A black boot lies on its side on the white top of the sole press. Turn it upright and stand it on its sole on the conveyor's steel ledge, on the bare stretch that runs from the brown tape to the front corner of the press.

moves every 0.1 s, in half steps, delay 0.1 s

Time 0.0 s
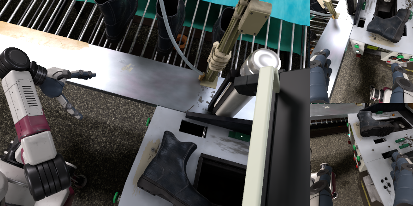C567 R429694200552566554581481445126t500425645i523574647m500574647r477574647e366698110 L443688336565576494487504401126t500576645i523426647m500426647r477426647e433663267

hold
R497494500 L499496501
R496484501499500499500e487482504 L494486503499500499500e490486501
R494472503e476466507 L491474503e480476500
R490460504500500497500e472458508 L491464503500500497500e476470496
R493456501e472454511 L496458501e475466494
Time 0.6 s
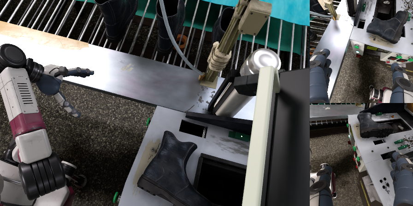C567 R428689200553566554581480445126t500425645i523574647m500574647r477574647e363694111 L442684336566575494487503401126t500576645i523426647m500426647r477426647e431660268

R500454500e470448512 L500456500e472464494
R500454500e472446514 L499454501e479468498
R501456499e474450514 L501454499e490474501
R506460497e474450514 L506458497e493478501
R507468499e474454514 L506466497e493480499
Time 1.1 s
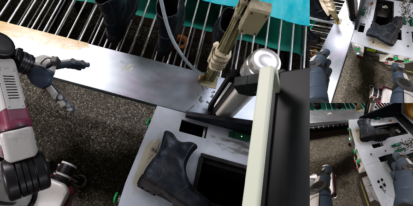C567 R428676200553565554581480445126t500425645i523574647m500574647r477574647e356681114 L441671336566575494487503401126t500576645i523426647m500426647r477426647e425651267

R504478499e477460511 L504474499500500500500e492484497
R507490496500500503500e484474507 L500482500e490486499
R510500496
hold
hold
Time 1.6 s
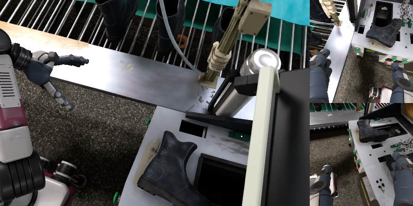C567 R430673200552566555582481445126t500425645i523574647m500574647r477574647e352672117 L442667336566575494487504401126t500576645i523426647m500426647r477426647e423647267

R496496501
hold
L501500501t500496500i500504500m500504500r500504500
L514506503t500488500i500512500m500512500r500512500
L530512507497500497500t500488500i500512500m500512500r500512500
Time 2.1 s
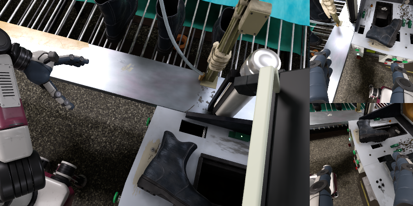C567 R429673200552566554582481445126t500425645i523574647m500574647r477574647e352672117 L442667336566575494487503401126t500573645i523429647m500429647r477429647e423647267

L552524510492500494500t500490500i500511500m500511500r500511500e507502504
L571534515485500490500t500493500i500511500m500511500r500511500e493488507
L582540518479504484500t500494500i500511500m500511500r500511500e494480523
L590546518476506479500t500494500i500511500m500511500r500511500e510486538
L597550516478510477500t500493500i500511500m500511500r500511500e508482545
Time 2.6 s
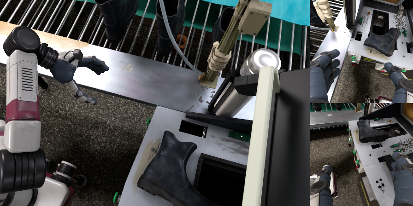C567 R429672200552566554582481445126t500425645i523574647m500574647r477574647e351672117 L460674339572568483484492402095t500560646i523447647m500447647r477447647e424646270

L597550514483514474500t500492499i500511500m500511500r500511500
L595546511490518473500t500491499i500511500m500511500r500511500
L596548509497522472500t500491500i500512500m500512500r500512500
L598552508503526472500t500490500i500512500m500512500r500512500e529504564
L598552505510530470500t500490500i500505500m500505500r500505500
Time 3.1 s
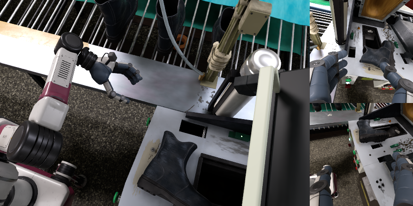C567 R429672200552566554581481445126t500425645i523574647m500574647r477574647e351672117 L489689342580546461463488408065t500548645i523465647m500465647r477465647e432645287

L596550501516534468500t500490500i500505500m500505500r500505500
L595554497523536466500t500489500i500504500m500504500r500504500e542534565
L593554492529538466500t500488500e539538565
Re503502500 L588548489533540465500t500493499i500505499m500505499r500505499e539546560
L581546485534540464500t500497500i500501500m500501500r500501500e531542557
